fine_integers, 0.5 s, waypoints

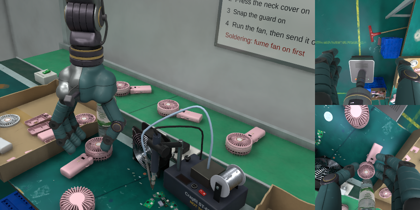R 163 -652 81, -1 6 -100, 86 51 2, 59, tips 0 -45 232, 37 41 235, 0 42 235, -37 41 234. L 743 -121 304, 0 0 -100, 0 -100 0, 202, tips 0 120 232, 37 -117 234, 0 -117 234, -37 -117 234. Camera -464 -213 607, 57 -66 -48, -75 -67 3
16313,-65167,8133,-15284,-26977,-640,5883,0,-4544,23229,3685,4142,23456,0,4169,23458,-3685,4122,23431,74343,-12146,30400,-31397,-3,34,20170,0,11955,23180,3685,-11691,23447,0,-11691,23447,-3685,-11691,23447

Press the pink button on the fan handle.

13678,-59699,8367,-19138,-23660,-1278,5861,0,-4506,23227,3685,4181,23489,0,4136,23453,-3685,4134,23424,74340,-12155,30399,-31407,0,15,20170,0,11955,23180,3685,-11692,23447,0,-11691,23447,-3685,-11691,23447
